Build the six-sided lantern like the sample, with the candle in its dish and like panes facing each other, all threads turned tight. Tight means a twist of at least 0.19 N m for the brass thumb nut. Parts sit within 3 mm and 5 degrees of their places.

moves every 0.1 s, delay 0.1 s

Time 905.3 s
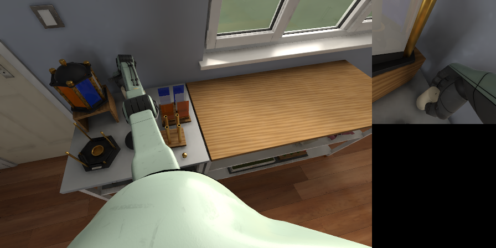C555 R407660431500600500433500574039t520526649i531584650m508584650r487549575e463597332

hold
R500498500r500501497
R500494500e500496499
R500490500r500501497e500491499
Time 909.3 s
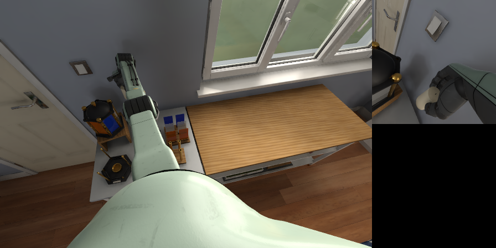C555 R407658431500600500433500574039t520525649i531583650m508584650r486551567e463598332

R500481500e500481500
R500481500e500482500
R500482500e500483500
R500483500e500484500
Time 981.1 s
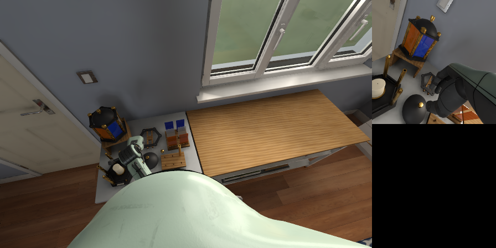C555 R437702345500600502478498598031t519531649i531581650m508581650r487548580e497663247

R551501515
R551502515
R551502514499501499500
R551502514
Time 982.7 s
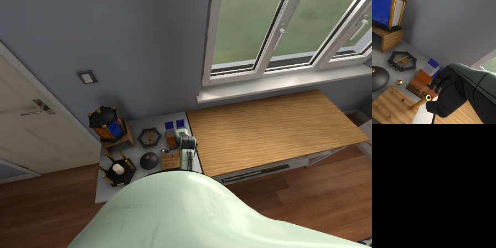C555 R492710360500600501479499598031t519531649i531581650m508581650r487548580e499663246

R499504500
R500510500
R500516500
R500518499
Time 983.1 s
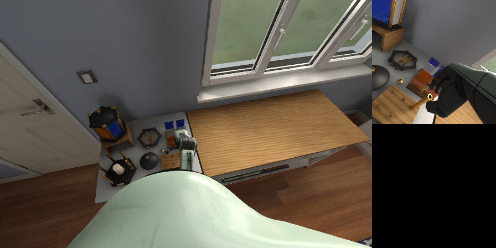C555 R492713360500600500479500598031t519531649i531581650m508581650r487548580e499663246

R500515499
R500510500
hold
R500501500
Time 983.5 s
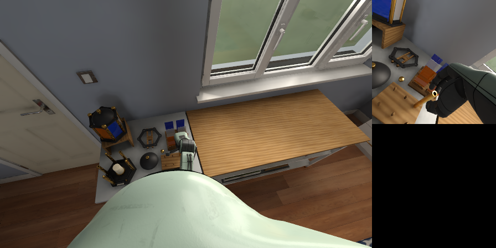C555 R492719360500600500479500598031t519531649i531581650m508581650r487548580e499663245

hold
Rt501504500i500495500m501497500
Rt501505500i500494500m501495500
Rt500505500i500494500m500495500
Rt500504500i500493500m500495500
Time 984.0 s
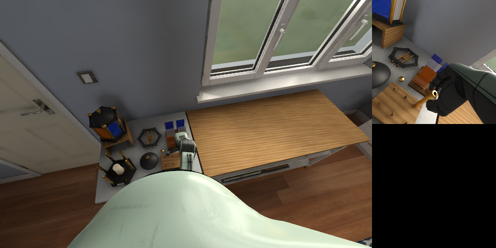C555 R492719360500600501479499598023t520535649i531576650m509577650r487548580e499663245

Rt500504500i500494500m500495500
Rt500504500i500493500m500495500
Rt500504500i500493499m500495500
Rt500504500i500493499m500495500
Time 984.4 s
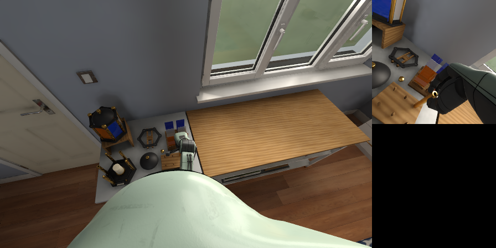C555 R492719360500600501479499598012t520539649i531569651m508571650r487548580e499663245

Rt500500499i499498500m500495500
Rt500504499i499498499m500499499
Rt501510497i498497498m499497498r500500497
Rt501512497i499496498r500500496
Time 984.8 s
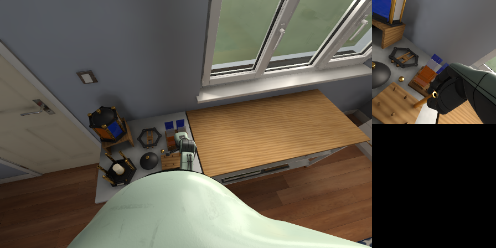C555 R492719360500600501479499598009t519539649i531566650m508569650r487548579e499663245

R500497500m500496498
R500491500i499494499r500500497
R498485499r500500497
R495480498i499494498r500500497
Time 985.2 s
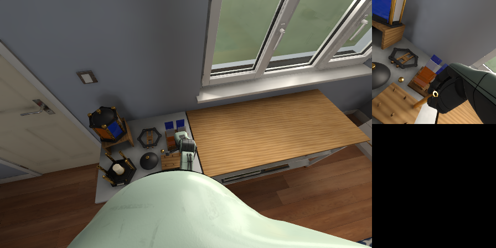C555 R492716360500600501479499598007t520541648i531566650m508569650r487548575e499663245

R488480494t501511497m499495498r500501497
R478485488t501512496m499494497r500501497
R466491483t501514496i498494498m499493497r500501497
R458492479r500501497
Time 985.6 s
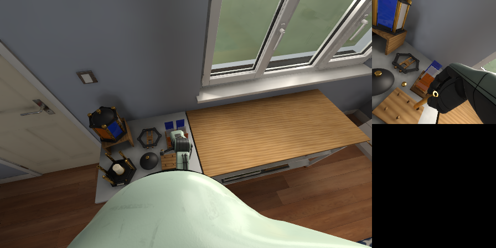C555 R482709355500600501479499598006t519542648i531565650m508569650r487549570e499663241

R454493476t501513496
R453496475
R452497476t501512496i499493497r500502499
R452498476
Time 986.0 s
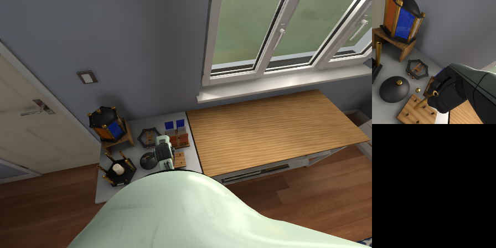C555 R464707346501600501479499598006t519542648i531566650m507569650r487550569e501662236

R452498476
R453499476
R453499476
R452499476
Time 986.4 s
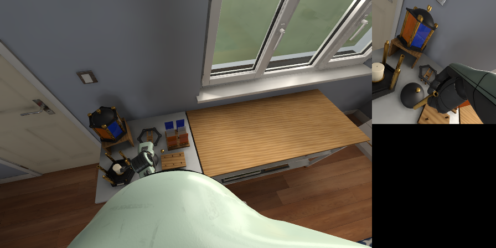C555 R443706335501600501479499598006t519542648i531565650m507569650r486552568e504662237

R452498476
R453499476
R453498477
R455498477
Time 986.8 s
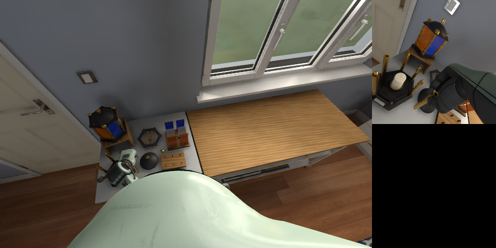C555 R422706324501600501479499598006t519542648i531565650m507569650r486552568e500663243

R462499480
R472502485
R482505491
R491507496
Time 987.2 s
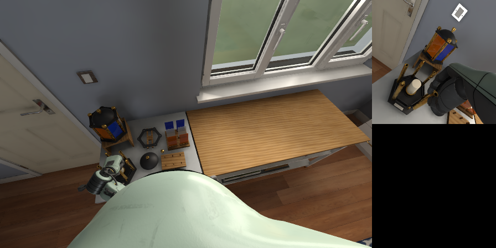C555 R407706317500600501479499598006t519542648i531565650m507569650r486552568e493662247

R496507498
R500508499
R500507500
R500504500
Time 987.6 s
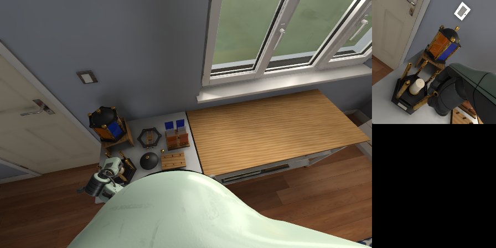C555 R405710316500600501479499598006t519542648i531565650m507569650r486552568e491662248

R500502500
hold
hold
hold
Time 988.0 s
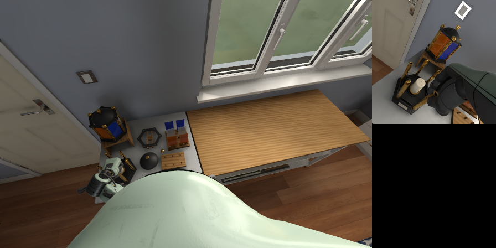C555 R405711316500600501479499598006t519542648i531565650m507569650r486552568e492662248

R500500500
R500501500501500500500
R500502499502500500500
R500503499502500500500
R500504499502500501500
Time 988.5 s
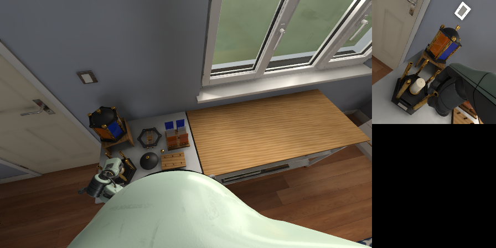C555 R405711316500600502479498598006t519542648i531565650m507569650r486552568e492662247

R500505499
R500505499501500500500
R500505500
R500505500
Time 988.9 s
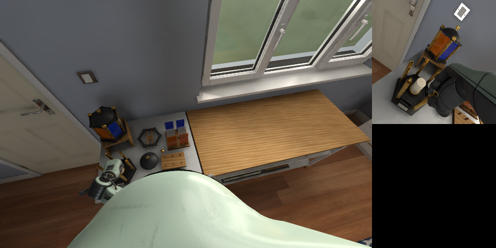C555 R404713316499600504479496598006t519542648i531565650m507569650r486552568e493662247

R500505500
R500505500
R500505500
R500505500
